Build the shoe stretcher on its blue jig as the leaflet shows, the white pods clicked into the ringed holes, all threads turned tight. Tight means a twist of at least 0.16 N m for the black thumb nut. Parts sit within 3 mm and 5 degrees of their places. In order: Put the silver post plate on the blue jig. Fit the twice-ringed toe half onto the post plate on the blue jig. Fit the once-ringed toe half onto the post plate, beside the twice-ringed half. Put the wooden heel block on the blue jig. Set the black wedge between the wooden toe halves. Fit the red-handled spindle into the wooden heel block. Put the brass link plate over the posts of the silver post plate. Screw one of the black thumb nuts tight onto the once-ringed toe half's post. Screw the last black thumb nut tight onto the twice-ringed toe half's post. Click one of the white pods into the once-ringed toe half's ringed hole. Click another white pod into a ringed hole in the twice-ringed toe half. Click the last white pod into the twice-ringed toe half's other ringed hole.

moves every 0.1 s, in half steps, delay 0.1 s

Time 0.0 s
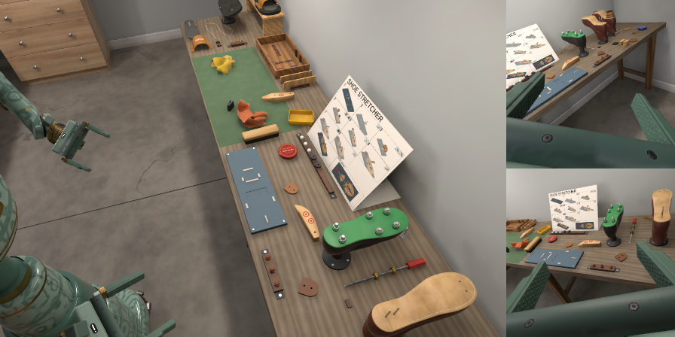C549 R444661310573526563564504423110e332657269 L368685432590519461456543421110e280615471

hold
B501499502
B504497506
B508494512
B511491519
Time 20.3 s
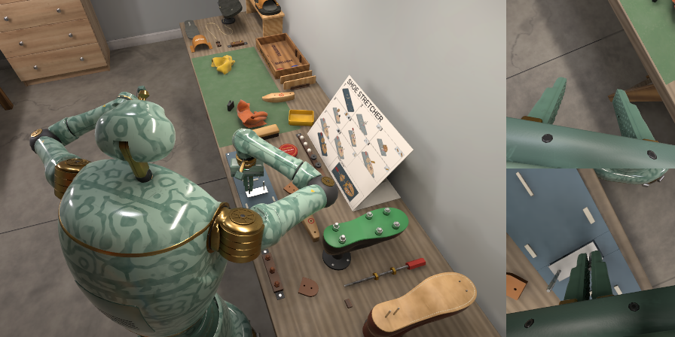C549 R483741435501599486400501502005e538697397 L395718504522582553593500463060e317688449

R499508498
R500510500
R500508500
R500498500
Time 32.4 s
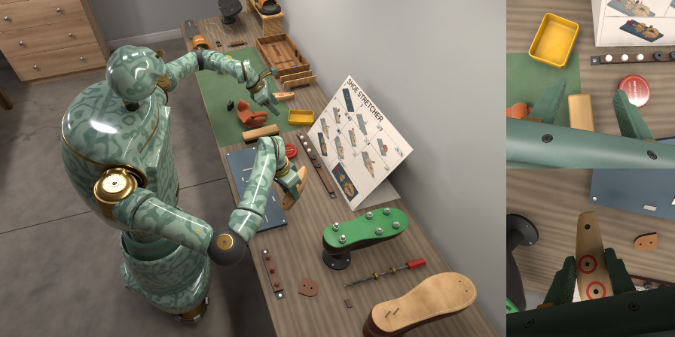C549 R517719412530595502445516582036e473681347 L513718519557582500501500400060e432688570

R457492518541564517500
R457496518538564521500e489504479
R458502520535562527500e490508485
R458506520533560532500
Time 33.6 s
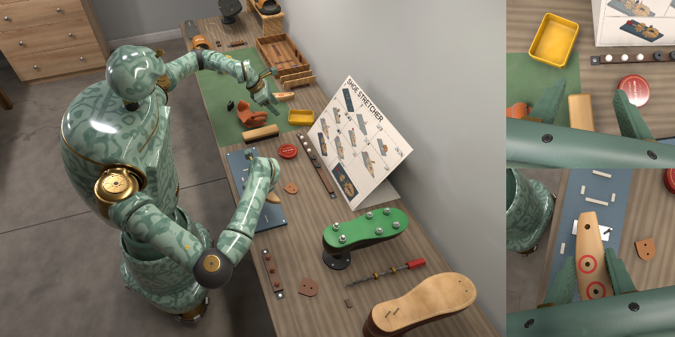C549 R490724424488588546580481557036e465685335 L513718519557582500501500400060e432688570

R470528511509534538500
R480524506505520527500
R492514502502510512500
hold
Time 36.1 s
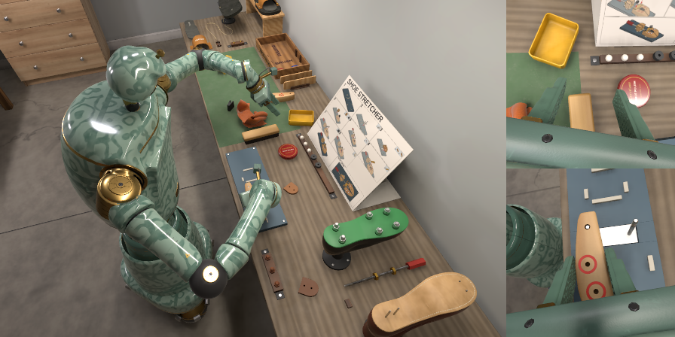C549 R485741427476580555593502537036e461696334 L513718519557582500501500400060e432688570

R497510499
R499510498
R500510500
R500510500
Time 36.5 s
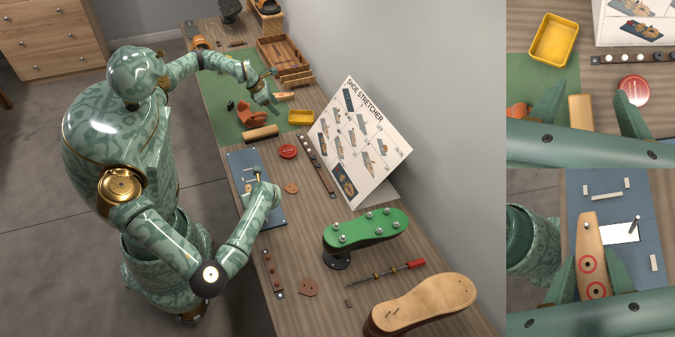C549 R485743427476580555593502538036e461698334 L513718519557582500501500400060e432688570

R500510500
R499508498
hold
R500498500
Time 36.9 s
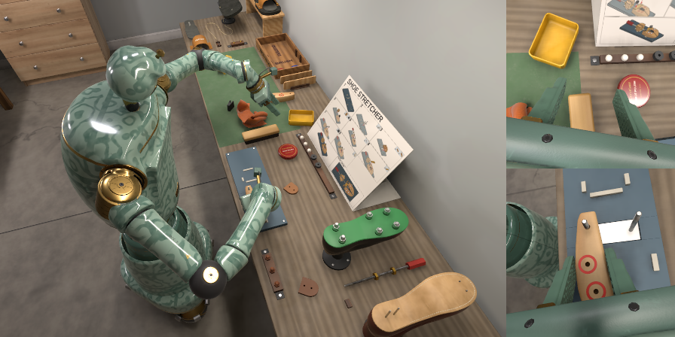C549 R485745427477580555593501538036e460699334 L513718519558582500501500400060e432688570

hold
hold
hold
hold
hold
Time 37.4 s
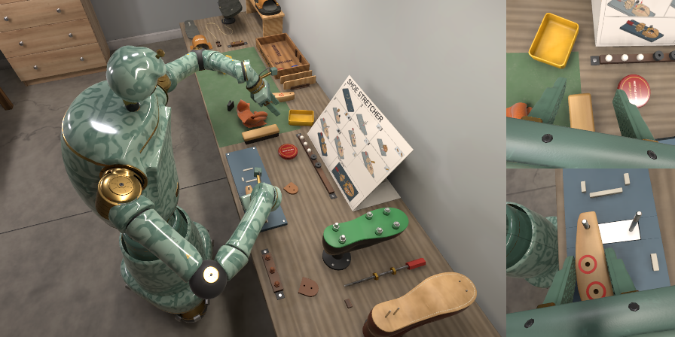C549 R485745427476580555593502537036e460698334 L513718519557582500501500400060e432688570

R497500499500500500510
R497500499500500500506
hold
hold
hold
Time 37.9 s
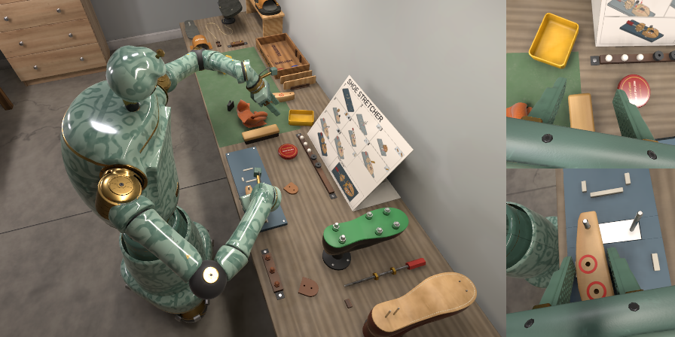C549 R485745427476580555593502537042e460699334 L513718519557582500501500400060e432688570

hold
R500484500 L500502513
R500468500 L504506529501500502500
R500450500501494493500 L508510557503498505500
R502442499501486484500 L511516580504498507500
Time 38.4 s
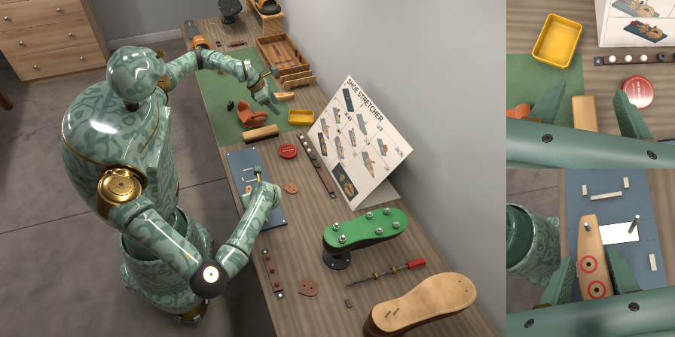C549 R485742427477580555593502537042e461697334 L513719522557582501501500400060e431687571

R507450496502474465500 L511522598502498508500
R512468493501460450500 L512526609502496508500
R514480493500452444500 L514530612501498511500
R517484493497450443500 L515534610499500512500
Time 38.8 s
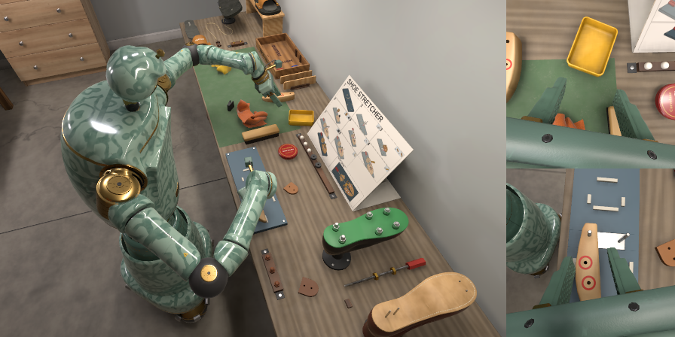C549 R486732426487585552581480555042e462692333 L516724542552586503503502400060e424684574

R517488493495448444500 L514538608498500510500
R514490493492448446500 L513538606498500510500
R513492491487446446500 L512540595498500510500
R516494492485446447500 L511540580499502507500
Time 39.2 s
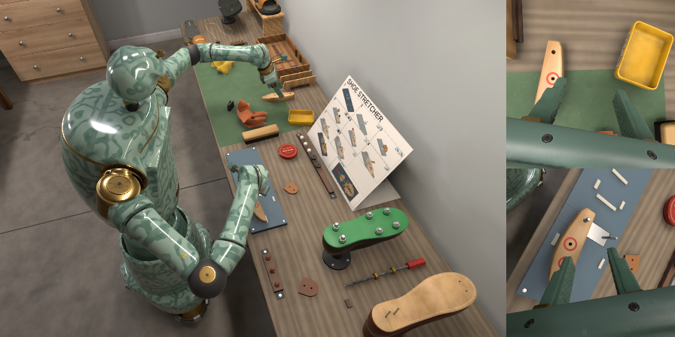C549 R490729424504588547539455580042e461692332 L520733567544590502503501400060e423685574

R516494492485444449500 L506534554
R515494490481442451500 L502526526501500502500
R515494490479442452500 L500512509
R513496491477442453500
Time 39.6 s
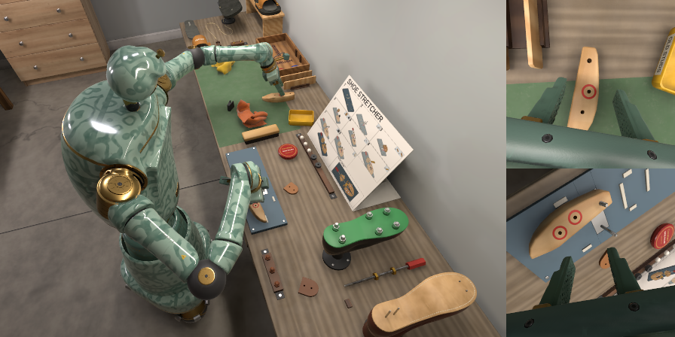C549 R494728422521589542484461591042e461692331 L521740579541591501502500400060e426688572

R514496488475440457500e496510500
R514494488471438459500
R514496488470436460500
R514498488469436462500 L500500500
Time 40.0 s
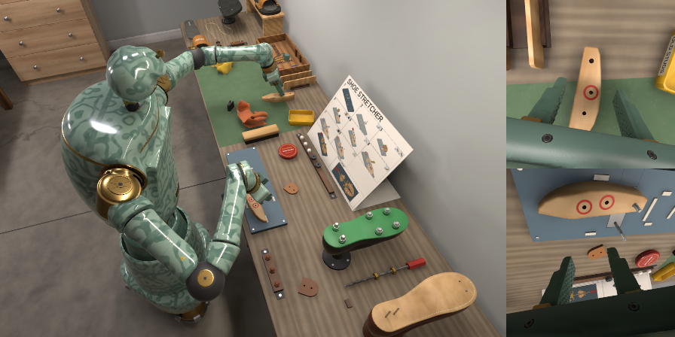C549 R498726420533587537431496572042e460694331 L521741579541591501502500400060e426688572

R514498488467436463500
R514496488467436463500
R513496486466436466500
R513498486465434469500
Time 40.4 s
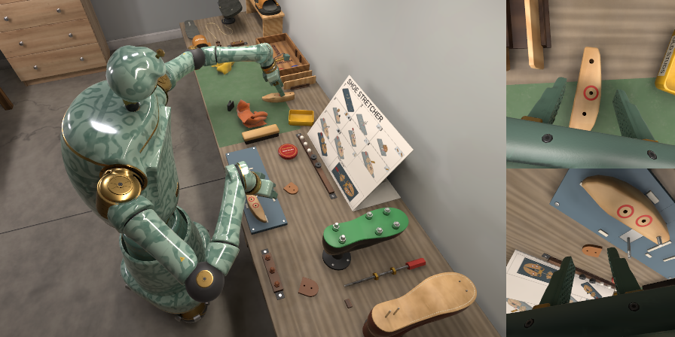C549 R500726417539586534410527535042e459693330 L521741580540591501502500400060e427688572

R513498486464434470500
R513498486464434470500
R513500486462434470500
R513500486462434470500
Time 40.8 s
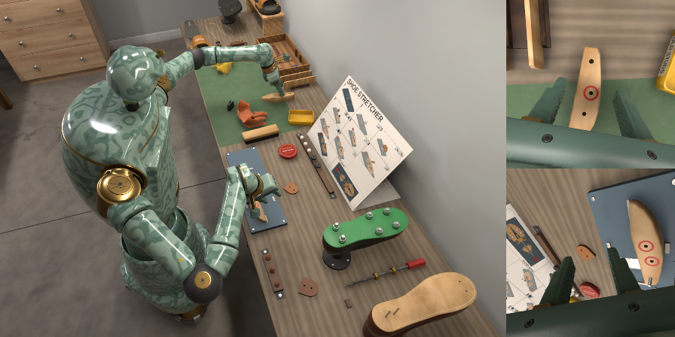C549 R504726414543585531419551471042e459692329 L521741579541591501502500400060e427688572

R512498485463434472500
R512498485461434473500
R513498486460434471500
R513498486460434471500
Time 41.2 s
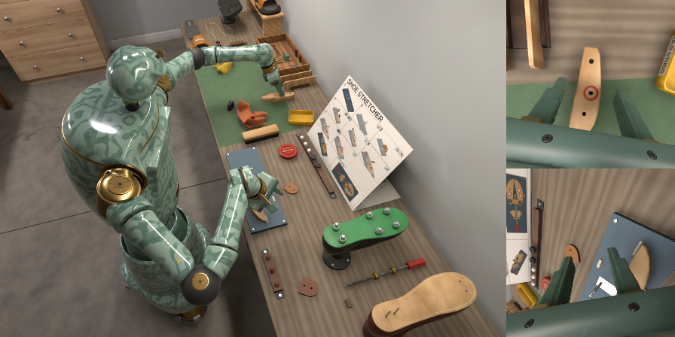C549 R507726411545584529451550429042e458691328 L521741579541591501502500400060e427688572

R512498485459436474500
R512498485459436474500
R513498486458436472500
R511498487459438474500
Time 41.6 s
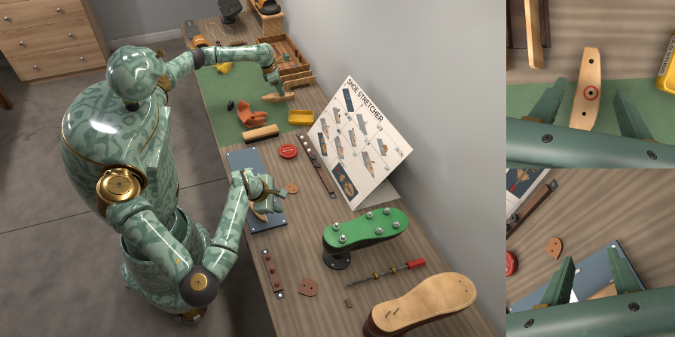C549 R510726408549583526509525404042e457690326 L521741579541591501502500400060e427688572

R508498489467450481500
R507498492476466485500
R503498496487482493500
R500500500496494497500
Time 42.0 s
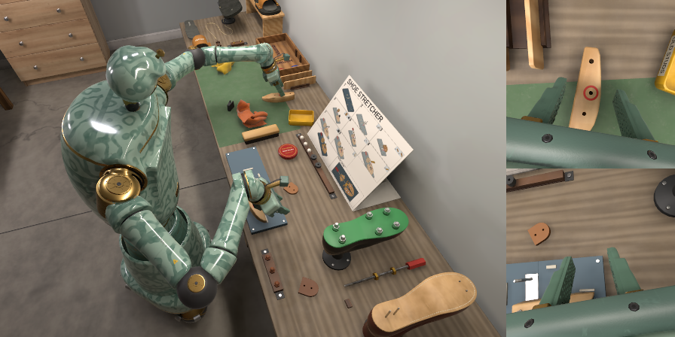C549 R512726406552582525541502409042e456689325 L521741579541591501502500400060e427688572

hold
R497500499
hold
hold
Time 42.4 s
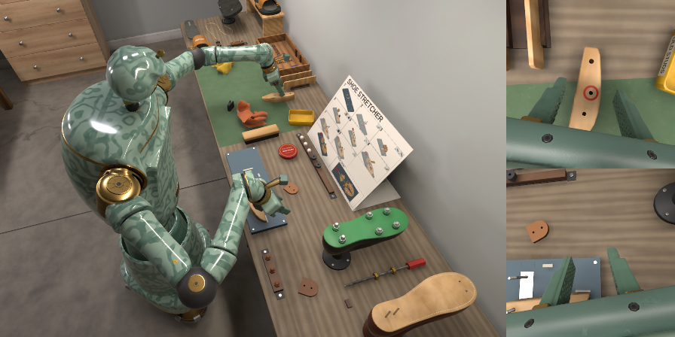C549 R512726406552582525544500410042e456689325 L521741579541591501502500400060e427688572

hold
L499498498
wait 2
L498498501
hold
L498508501500500500493
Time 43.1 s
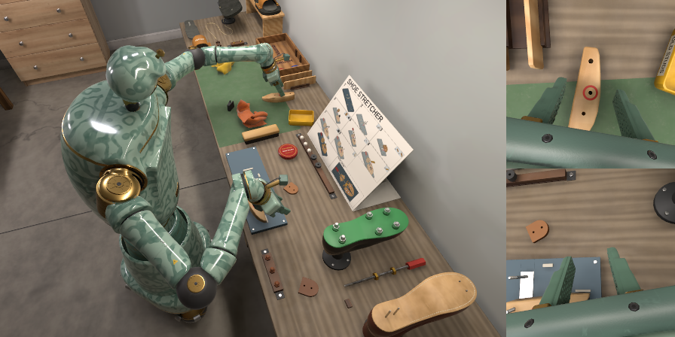C549 R512726406552582525543500410042e456689325 L521741579541591501502500400060e426688572

L498524501
L497536499
L499540498
L500530500
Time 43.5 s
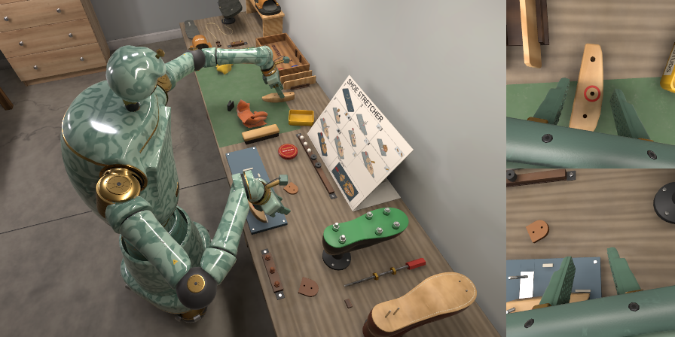C549 R512726406552582525543500410042e456689325 L521746579540592501502500400053e426690572

hold
hold
hold
L498498501500500500460
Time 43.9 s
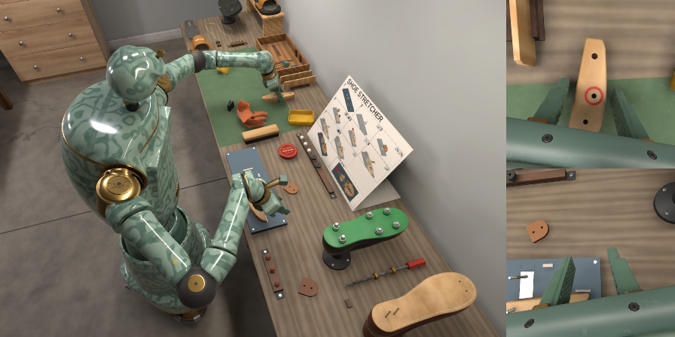C549 R512726406552582525543500410042e456689325 L521750579540591501502500400053e427691571

L498498501500500500460
L500498500500500500462
hold
hold
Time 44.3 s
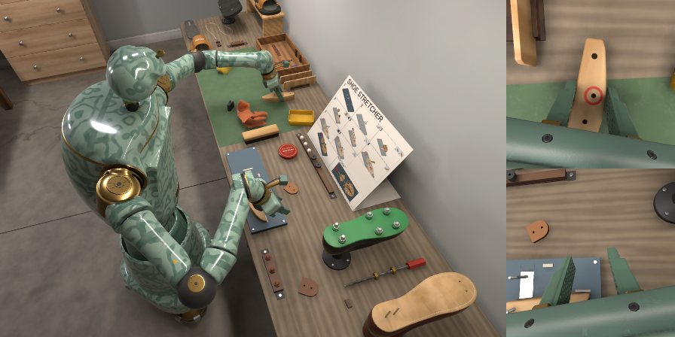C549 R512726406552582525543500410042e456689325 L521750580540591501502500400036e427691571

hold
R501500486499504503500 L497484499
R503500467498512505500 L498464496
R505502436496524509500 L497440490499498498500
R506506409492534511505 L496424475499494498500
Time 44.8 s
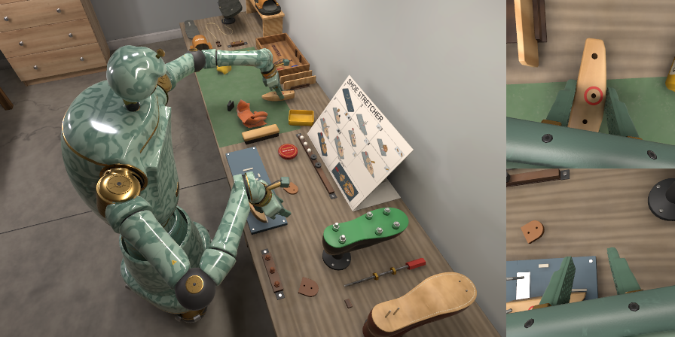C549 R512726402551583522540500408042e455688324 L521746579541591501502500400036e426690572

R508506392492540511500 L496424441499488498500
R509506384491544509523 L493436406498482496500
R507508394499542507500 L494450386497476495500
R508508408506542503508 L496458380497474495500
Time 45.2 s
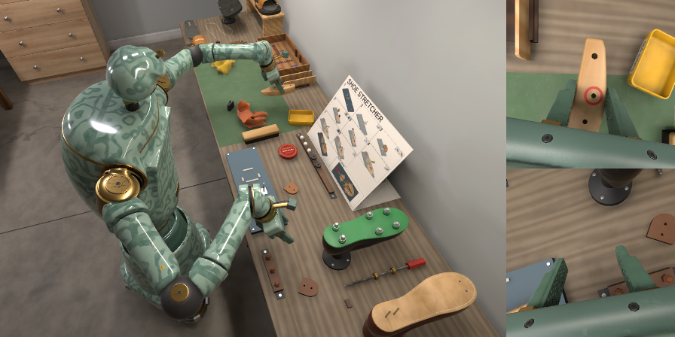C549 R514727380548588503512497401067e449684317 L520731567542590504511499401036e425685573

R509508401508548507500 L495466376493474495500
R510510386510556511505 L494472372490474494500
R508510378508560511500 L495474371486474496500e558506472
R508512378506560511500 L495476371485472497500
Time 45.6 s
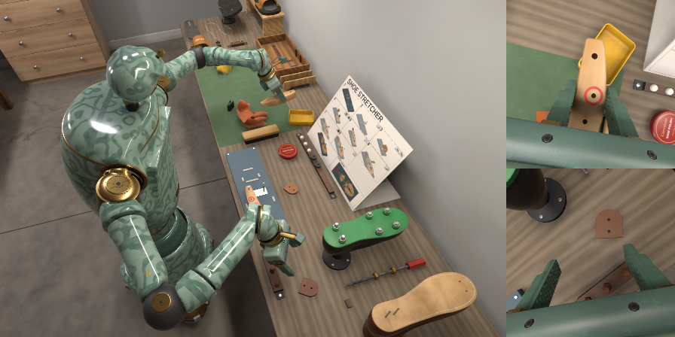C549 R516730357542591492475503403080e441682312 L519723540545589509531494405036e432687570

R509512375502562508500 L494476370480470497500
R509512375500562504500 L494478370477470499500
R508512378497562504500 L493482370476468501500
R507514381495560503500 L490484370475464504500
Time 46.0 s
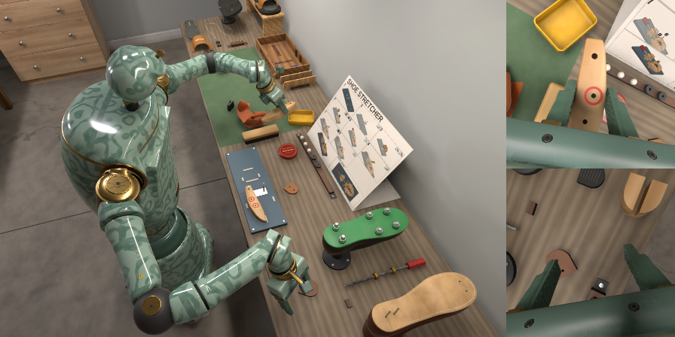C549 R518733330529593478434503425080e437681310 L518718512545589507550481416036e447688561

R507516390493556499500 L488490371477460508500
R506518404492548497500 L485496372479458511500
R504518435494532497500 L479502375485454515500
R503514462495518498500 L476508377491450516500
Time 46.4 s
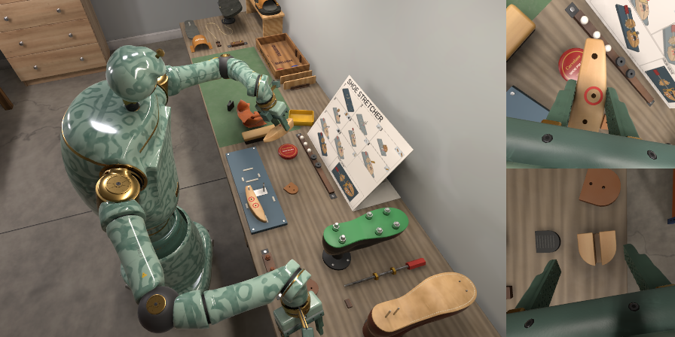C549 R520736306515592465409500459080e440682311 L516716484538592504573472438036e464683545

R502508483 L470516380497448520500
R501502497 L466522380504446520500
R499498503499500498500 L463526384513444520500
L462530389519446519500e516468338
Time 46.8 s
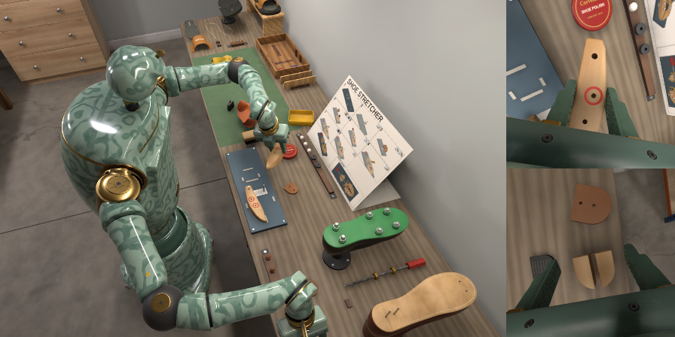C549 R520739301513592462406500467080e441683312 L508720454518597518596487477036e479669509

L464534397522450516500
L466536410523456513500
L476530438517468507500
L484524465510484502500
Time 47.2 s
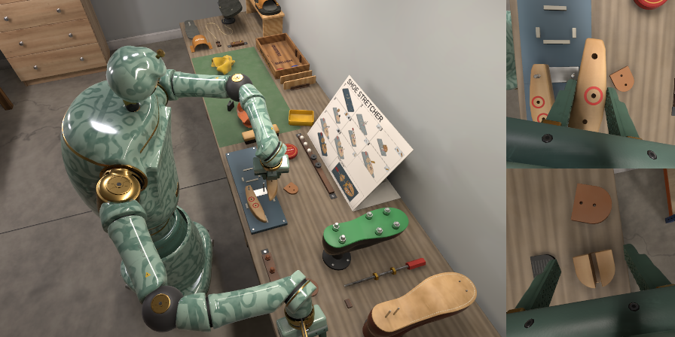C549 R520739301514591462406500467080e441683312 L502727434498593536600499509036e477667482

L493514488503494501500
hold
L500500500
L498500501500500500500
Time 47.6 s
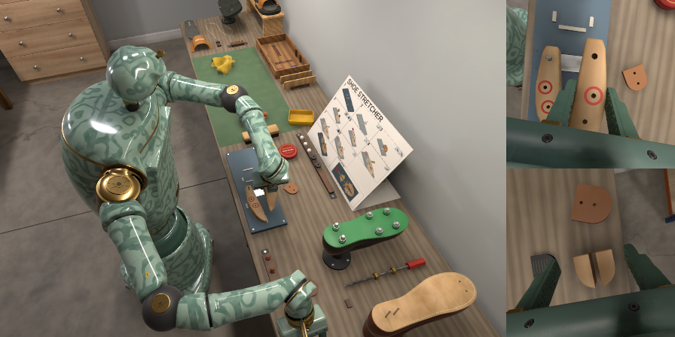C549 R520739301514591462406500467080e441683312 L500731430494591540599499516036e475669474

hold
L495500498
L492504497501502502500
L492506497
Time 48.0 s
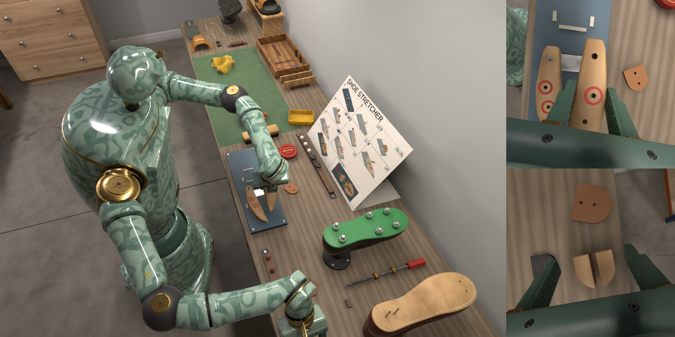C549 R520739301514591462406500467080e441683312 L499731430494591540599499516036e475669474

L495508498
L497510499
L498510501
L498510501
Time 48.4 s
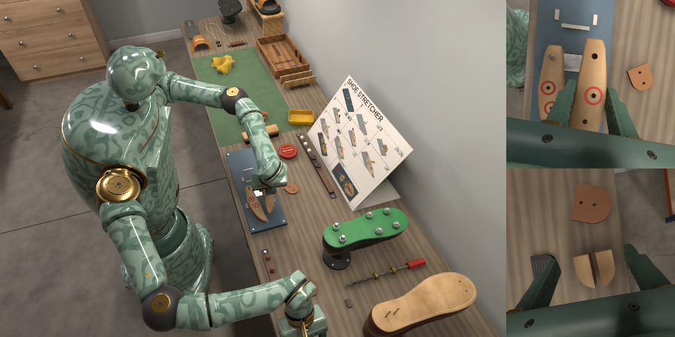C549 R520739301514591462406500467080e441683312 L498733429493591541599500516036e475671473

L500510500
L500508500
L498508501
L498510501
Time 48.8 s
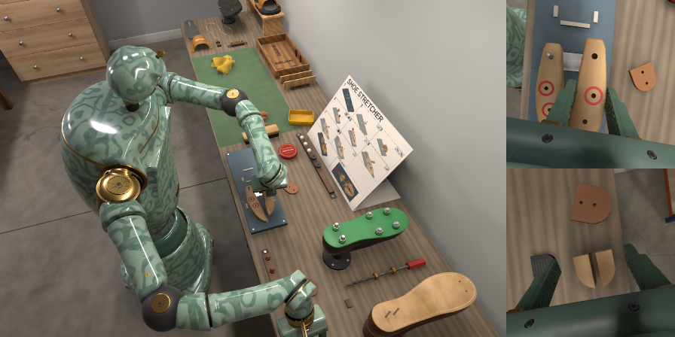C549 R520739301514591462406500467080e441683312 L498736429493591541599500516036e474672473

L500510500
L500510500
L497510499
L497510499
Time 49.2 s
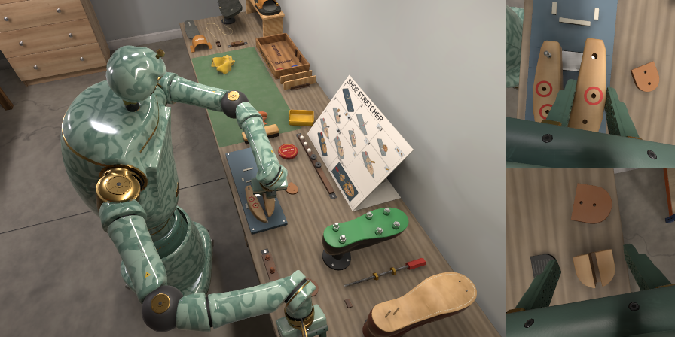C549 R520739301514591462406500467080e441683312 L498738429493591541599500516036e474675473

L498510501
L498510501
L500508500
L500508500
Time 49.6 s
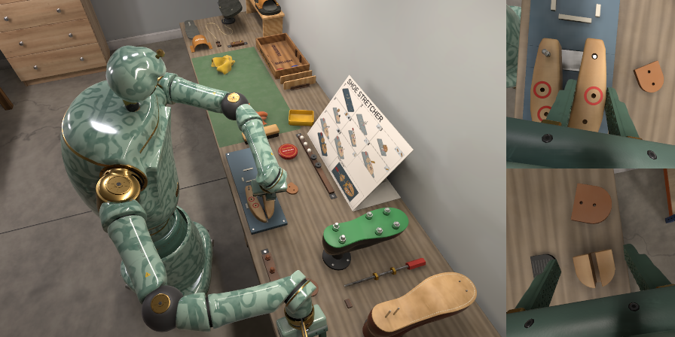C549 R520739301514591462406500467080e441683312 L498741429493591541599500516036e474676473

L498510501
L498510501
L500510500
L499510498
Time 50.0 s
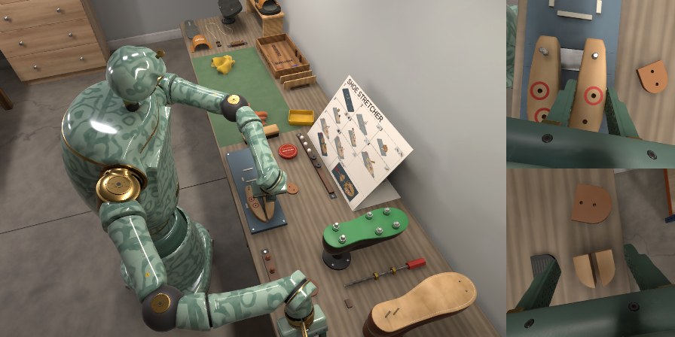C549 R520739301514591462406500467080e441683312 L498743429493591541599500515036e474678473

L497510499
L498508501
L498506501
L498498501500500500500
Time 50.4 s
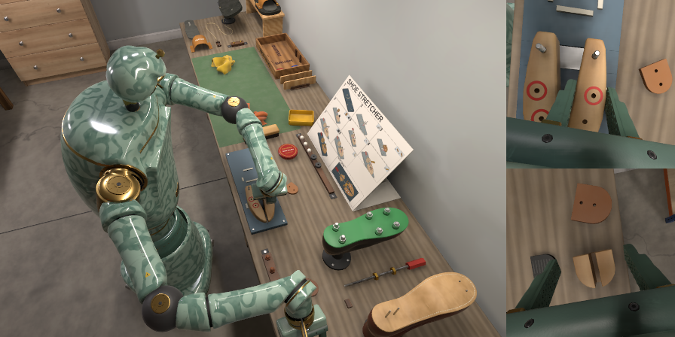C549 R520738301514591462406500467080e441683312 L498745429493591540599500516036e474679472

hold
hold
hold
hold
hold
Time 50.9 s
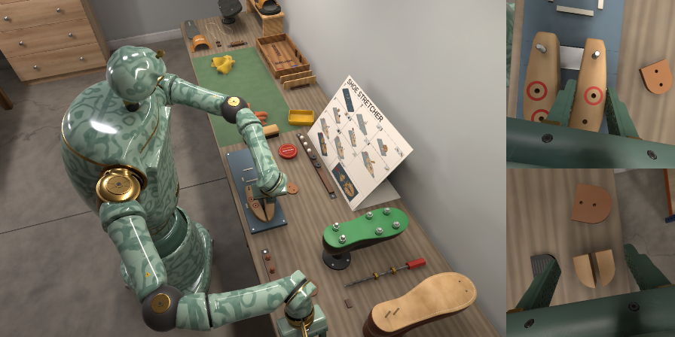C549 R520739301514591462406500467080e441683312 L498745429493591540599500516036e474679472

L500498500500502500510
L500498500500502500506
hold
L498500501
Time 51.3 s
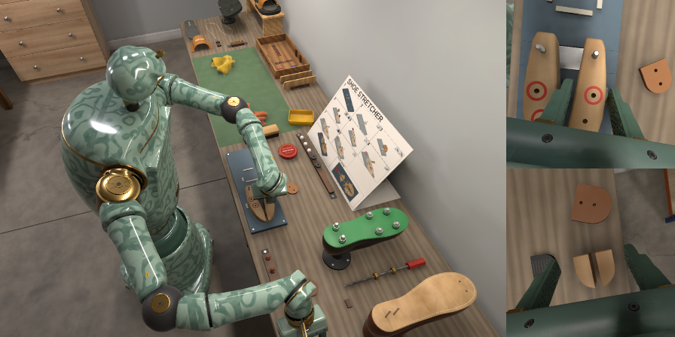C549 R520738301514591462406500467080e441683312 L498745429494591541599500515042e474679472

hold
hold
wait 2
R498516501500500500493
R497534504500500500492
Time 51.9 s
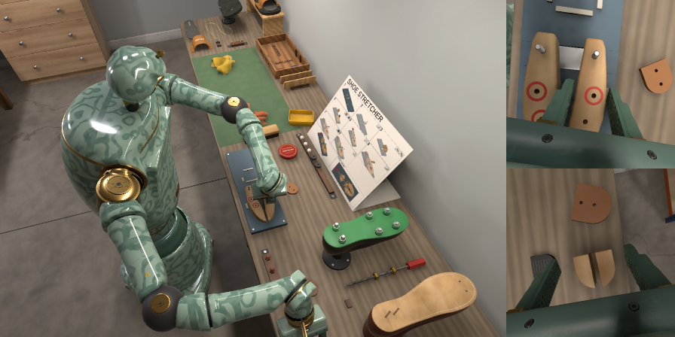C549 R520739301514591462406500467078e441683312 L498745429494591541599500515042e474679472

R497542504
R498536501
R498522501
R498506501499500498500
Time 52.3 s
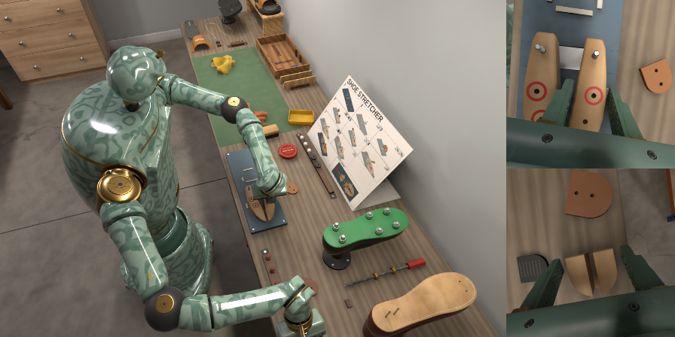C549 R520747301513591462406500467072e441686313 L498745429494591541599500515042e474679472

hold
R497498499500500500460
R498498501500500500460
R500498500500500500460
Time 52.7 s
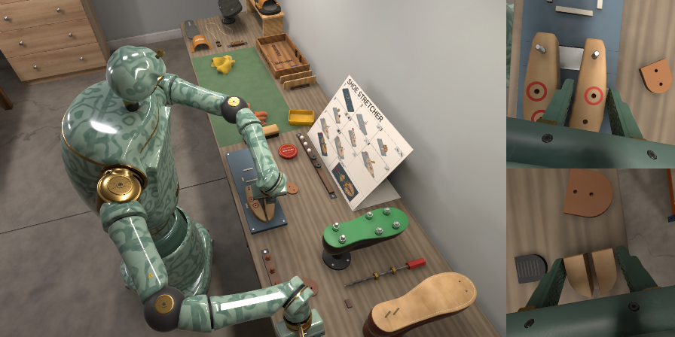C549 R520748301514591462406500467055e441686313 L498745429494591541599500515042e474679472

R500498500500500500490
R498498501500500500490
R498498501500500500490
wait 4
R500484500 L498484501
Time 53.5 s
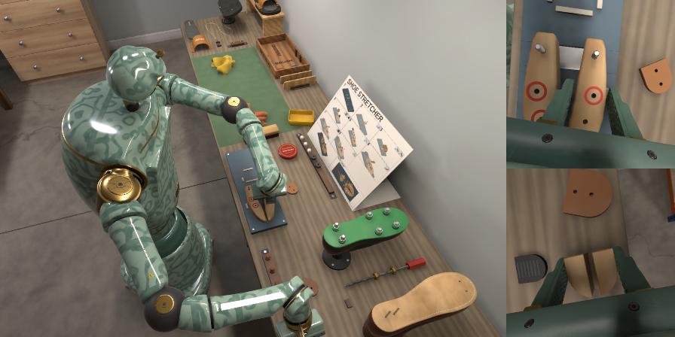C549 R520748301514591462406500467055e441686313 L498745429494591541599500515042e474679472

R499466503 L498468501
R496444509501500497500 L501448506499498498500
R493430522502498495500 L506436515494498494500
R490432557508498489500 L517438545488498481500
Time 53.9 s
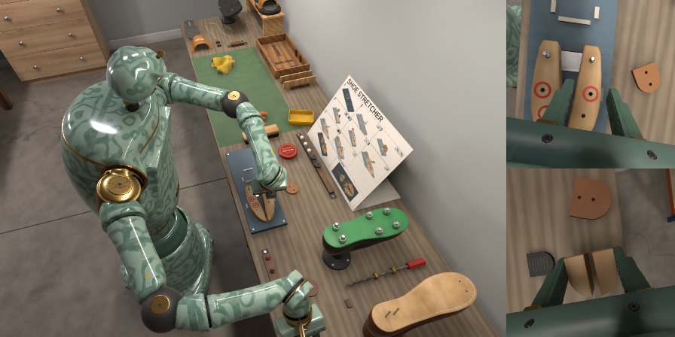C549 R520739303515591462406502466055e440684312 L499737430494592540599499516042e475674474

R485442592511496483500 L527450576481498469500
R481454614512496480500 L534462599476496463500
R479466622515496481500 L536470607476496463500
R478476625516496483500 L536478612480496466500e484510653
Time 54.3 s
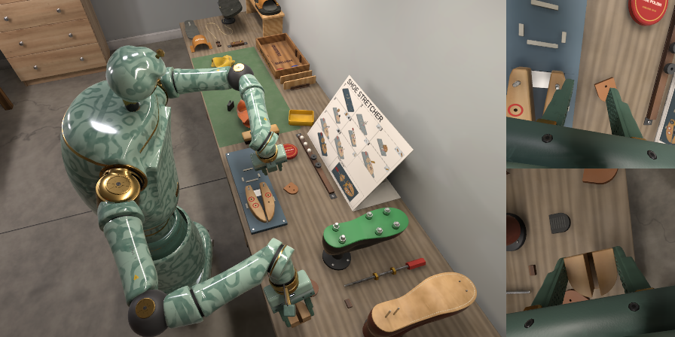C549 R516727326530591471408519464055e435680309 L507726450519595524595476521042e479665508

R477482628514496484500 L535484613481496469500e470522645
R477484628513496486500 L529488616487494475500e460524630
R477484628512496489500e537498519 L526490618491494480500
R477486628511496492500 L526492618494494485500
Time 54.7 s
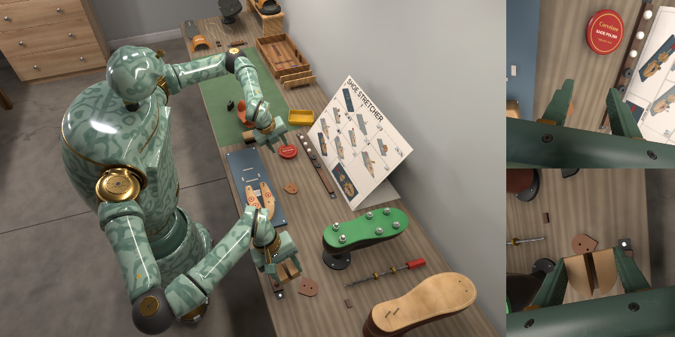C549 R512723350540589479412531464055e437680310 L513724472536592514588461527042e473669531

R477486628510498493500 L523494621497494490500
R476488626509498495500 L521498620501494493500
R475490624508498498500 L521498620502496495500
R473492625508498498500 L521498620501496497500
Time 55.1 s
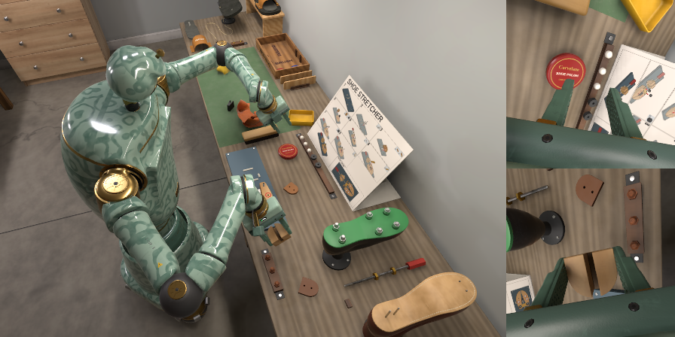C549 R507721378545588486414538465055e450680318 L518723499543589514584455531042e460673552

R473492625507500501500 L519500621501496497500
R474494622 L519500621501496497500
R473498620502500504500 L520498619502496499500
R471502621501502506500 L518498611500496500500
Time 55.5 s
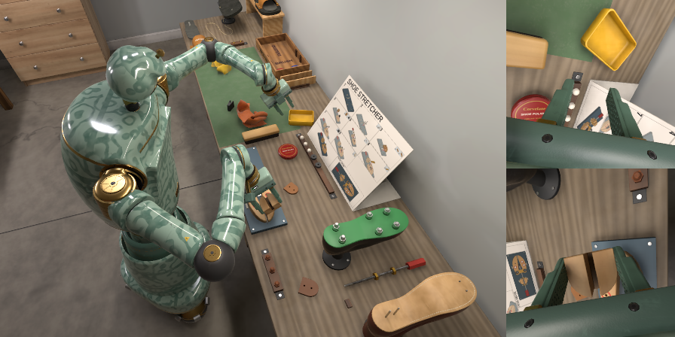C549 R501720405545589489414539466055e467676336 L523723526544589516582454533042e446675564

R469506621498502510500 L515498596
R468514619494502514500 L510500570
R466522615491504516500e527486637 L506498542
R462534608485508519500e513498645 L503498519502498499500
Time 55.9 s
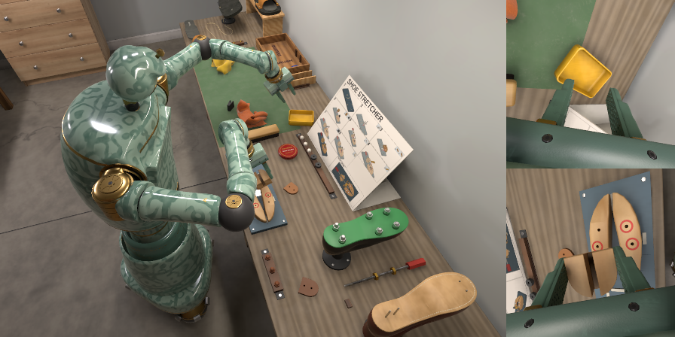C549 R495722431536592484410530467055e479669363 L526723544543589516582454534042e438675569

R459546603480508522500e499506643
R460556587476508524500e485518635
R465560566475508525500e477530619
R476552540483506518500
